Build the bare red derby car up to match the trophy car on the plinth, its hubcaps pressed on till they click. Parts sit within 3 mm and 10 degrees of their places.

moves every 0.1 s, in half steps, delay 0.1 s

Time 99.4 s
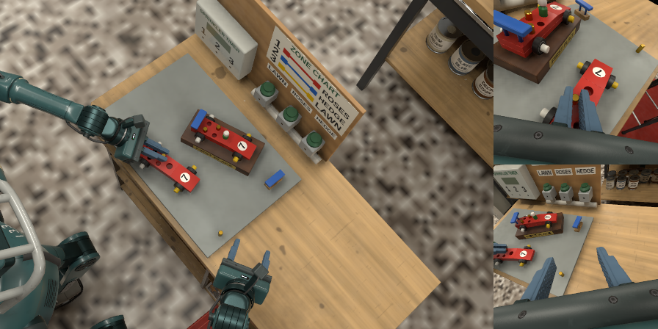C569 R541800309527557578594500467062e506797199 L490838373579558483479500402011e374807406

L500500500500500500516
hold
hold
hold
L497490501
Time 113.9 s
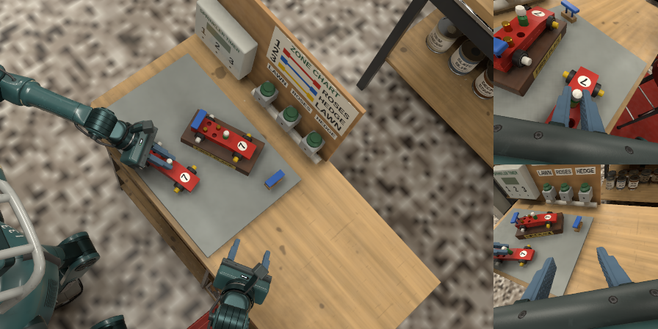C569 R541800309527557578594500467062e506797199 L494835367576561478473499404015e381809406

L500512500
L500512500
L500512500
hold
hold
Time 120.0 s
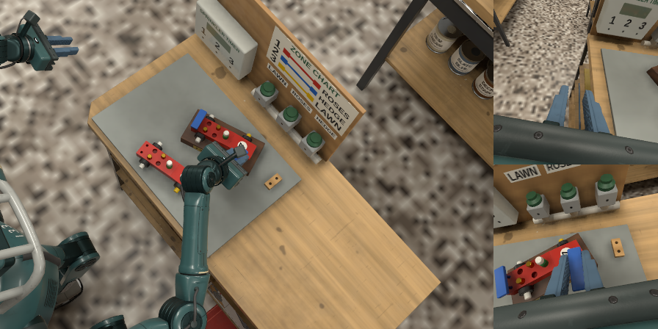C569 R533817373552565555573500432019e504801269 L428815438568559544555500416023e333746382

R393500521499490502500e494490518
R393500521500490500500e489494523
R393500521500492500500e487490527
R393500521499492502500e486480531
R396502520499490502500e482484536
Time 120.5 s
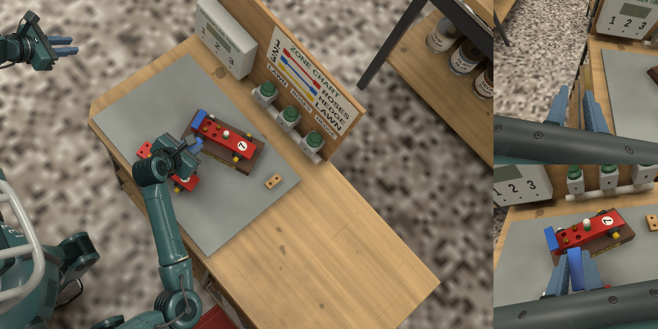C569 R504817378547565559578500438019e501800274 L428815438568559544555500416023e333746382

R393504521499490502500e482476536
R396510520500490500500e480468539
R409526517500492500500e481474533
R430544513500494500500
R464548507
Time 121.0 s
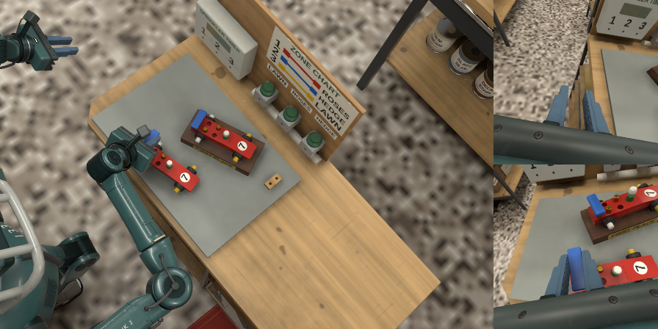C569 R478821383542565563583500444019e496794283 L428815438568559544555500416023e333746382

R487542502
R498524499
hold
hold
hold
R501502503
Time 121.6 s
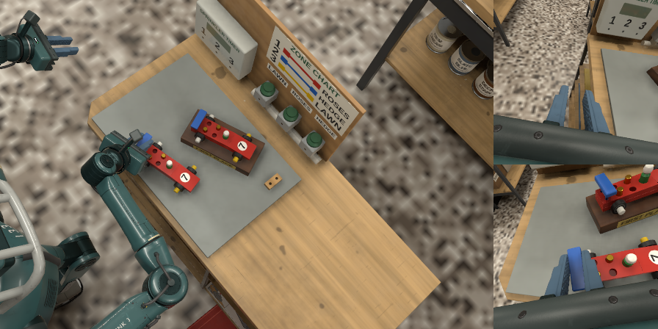C569 R475828383541565563584500445019e494798285 L428815438568559544555500416023e333746382

R502506504
R502510504498500499500
R502510504
R501512503
R502512501
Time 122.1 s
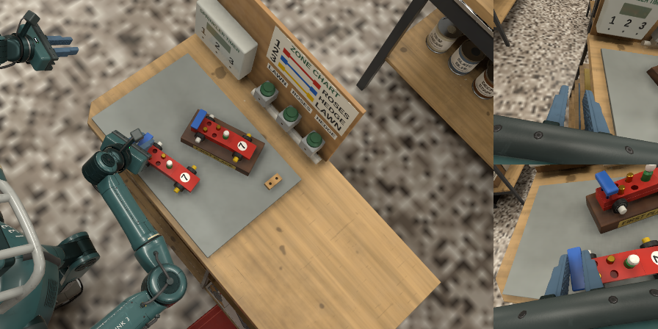C569 R475830384542566563584499445019e493798285 L428815438568559544555500416023e333746382

R500512500
R500512500
R500512500
R500512500
R500500500
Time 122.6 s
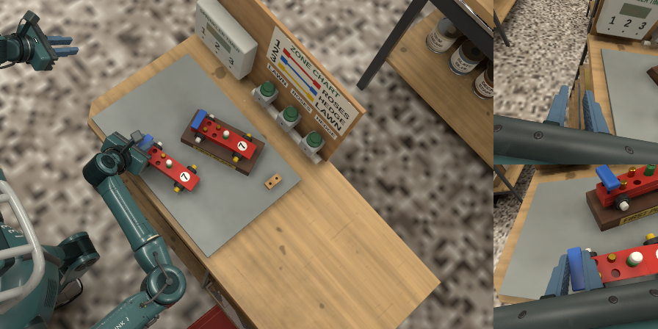C569 R475833384542565563584500445019e493799285 L428815438568559544555500416023e333746382

R503496499
hold
hold
hold
hold
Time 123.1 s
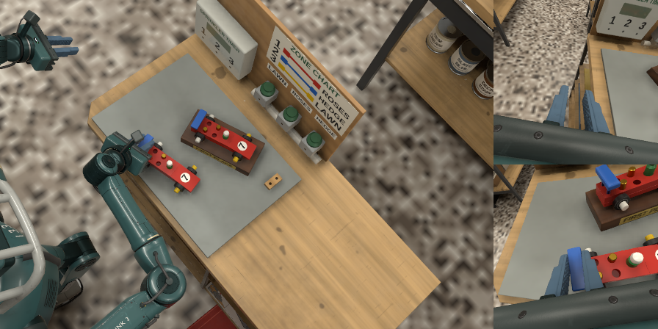C569 R475833384542566563584499445019e493799285 L428815438568559544555500416023e333746382

R500494500
R500488500
R500490500
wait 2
R500502500500498500500
R500506500
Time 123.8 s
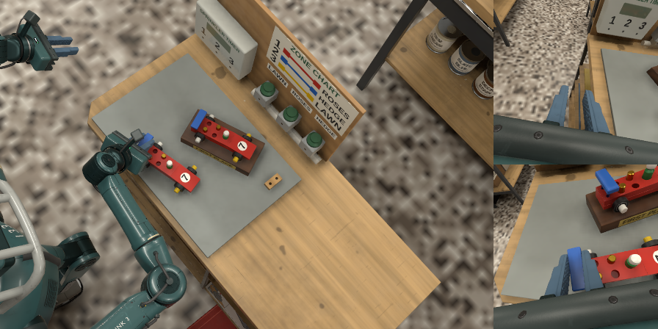C569 R475831384542566563584499445019e493799285 L428815438568559544555500416023e333746382

R501512498499500497500
R501512498
R500512500
R500514500
R501498498
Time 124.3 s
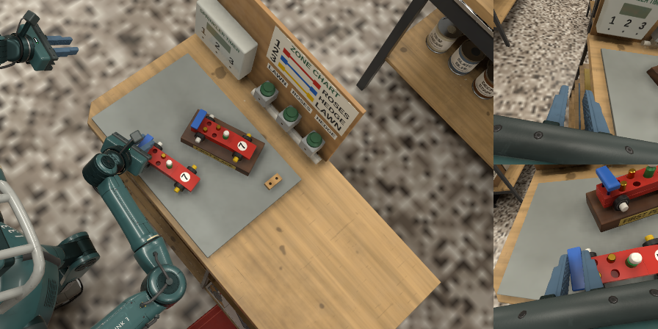C569 R475833384542565563584498446019e493799285 L428815438568559545555500416023e333746382

hold
hold
hold
hold
hold
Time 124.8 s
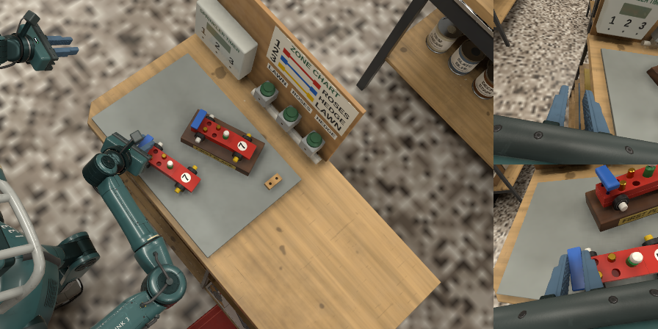C569 R475833384542565563584498446019e493799285 L428815438568559544555500416023e333746382

R502494501
R502490501
R500492500
hold
hold
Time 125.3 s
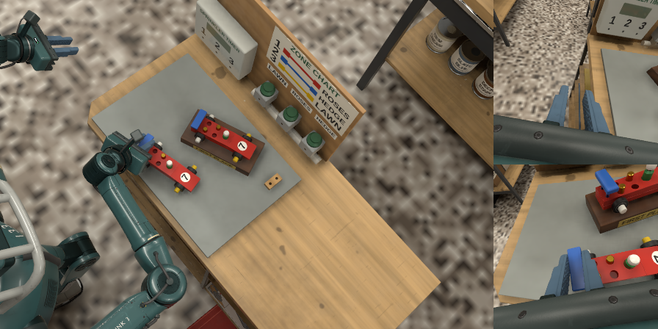C569 R476831384542565563584498446019e493799285 L428815438568559544555500416023e333746382

hold
R499502502
R497506501502498501500
R497512501
R500512500
R500510500
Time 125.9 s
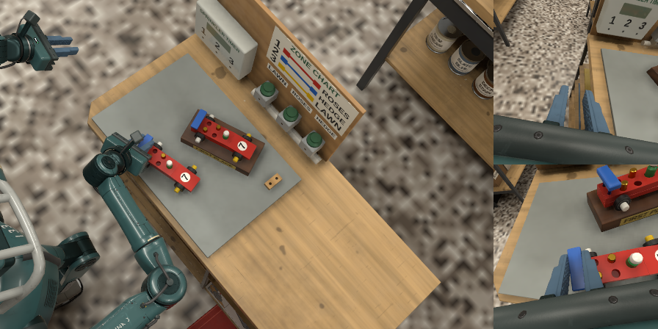C569 R475833384541565564584499446019e493799285 L428815438568559544555500416023e333746382

R500512500
R500512500
R500510500
hold
hold
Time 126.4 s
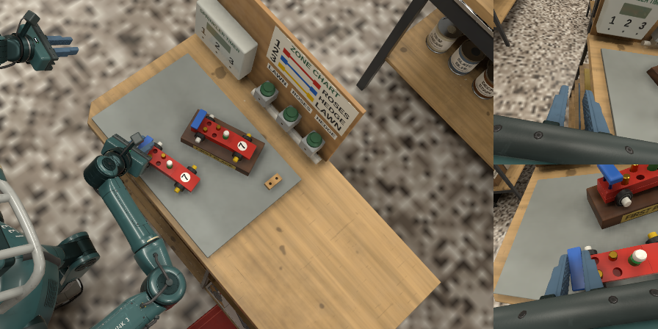C569 R475835384541565564584499446019e493801285 L428815438568559544555500416023e333746382

hold
R500500500500500500521
hold
hold
hold
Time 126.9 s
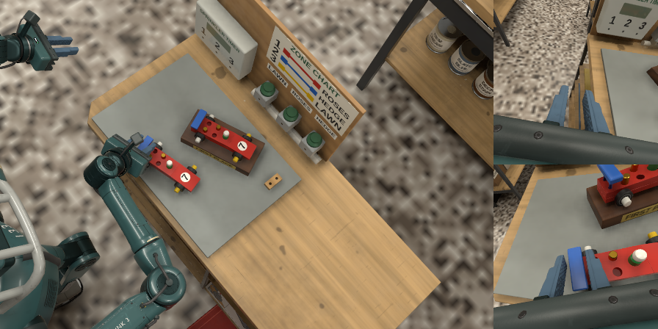C569 R475835384541565564584499446034e493801285 L428815438568559544555500416023e333746382

hold
hold
R501490498
R498470496
R494446494500494500500
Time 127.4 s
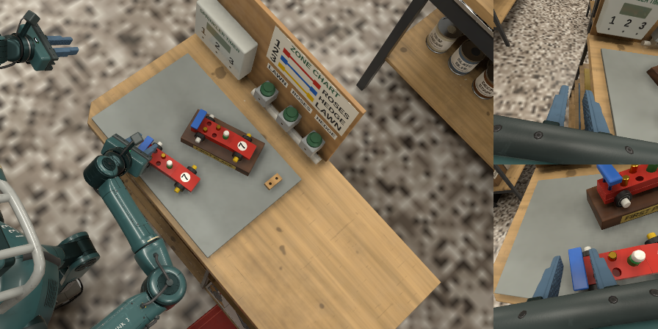C569 R475834384541565564584499446040e493801284 L428815438568559544555500416023e333746382

R491426492503486499500
R488420488507478500500
R486418487510470499500
R485420489511466497500
R484428491508468498500
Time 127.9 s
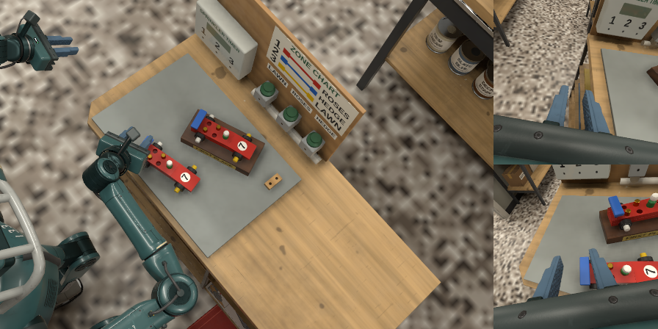C569 R472814381529561574593500463040e499793280 L428815438568559544555500416023e333746382

R486440492508474498500
R490456494505482499500
R496474495503488499500
R498488499
hold
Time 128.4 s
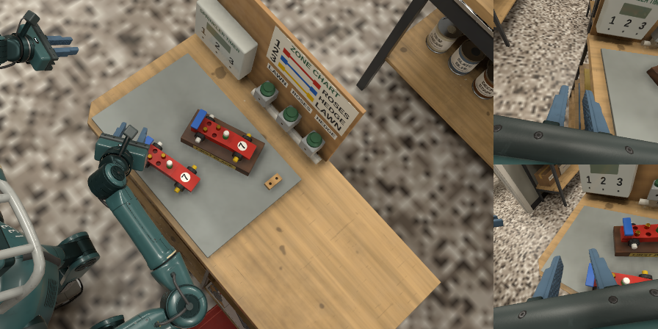C569 R469802379516557580598500481040e504788275 L428815438568559544555500416023e333746382

hold
hold
hold
hold
hold
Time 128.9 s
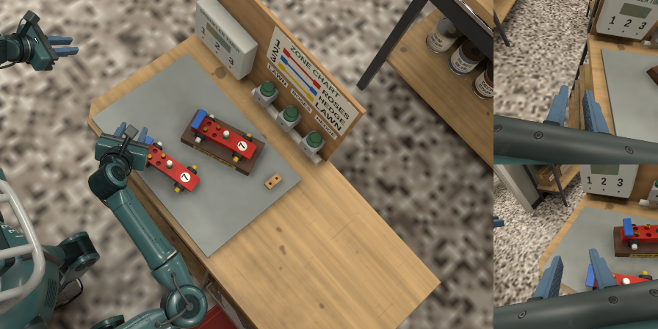C569 R469802379516557580598500481040e504788275 L428815438568559544555500416023e333746382

hold
hold
hold
hold
hold
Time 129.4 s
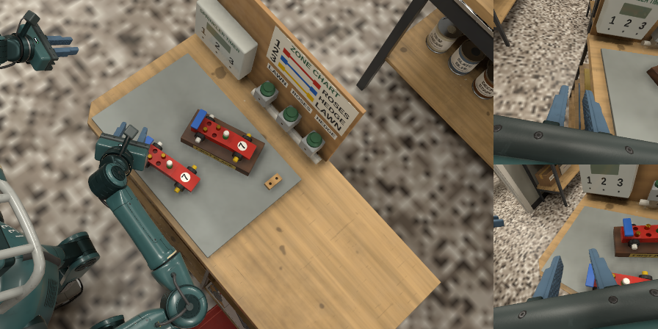C569 R469802379516557580598500481040e504788275 L428815438568559544555500416023e333746382

done
